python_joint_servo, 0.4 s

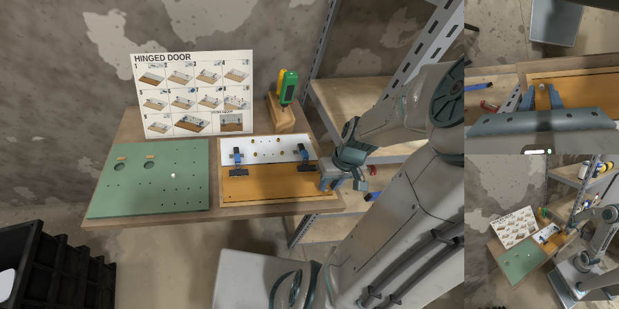R joints 16 7 3 135 0 38 -26, 379 -75 27, 0 0 -100, -23 97 0, 27. Torso joints 444. Base. Camera 0 162 587, 63 10 -77, 16 -99 0
arm.servo_j([0.287, 0.119, 0.058, 2.362, -0.005, 0.661, -0.462])
arm.gripper.move(0.027)
torso.move(0.444)
base.move(0.000, 0.000, 0.000)

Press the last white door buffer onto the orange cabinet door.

arm.servo_j([0.174, 0.009, 0.147, 2.345, 0.003, 0.787, -0.265])
arm.gripper.move(0.030)
